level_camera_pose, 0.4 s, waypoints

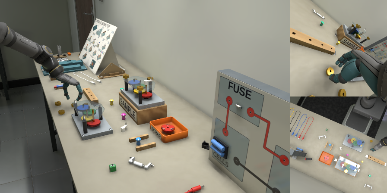R -316 476 1094, 0 100 0, 98 0 -17, 33, tips 13 16 104, 18 61 105, 4 62 105. Base. Camera 1321, 0 40 92, 100 1 0
R421619523500600500598500483033t500500500i500500500m500500500 B500500500

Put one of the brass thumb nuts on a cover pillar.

R421625523500600500598500483037i500503500m500501500
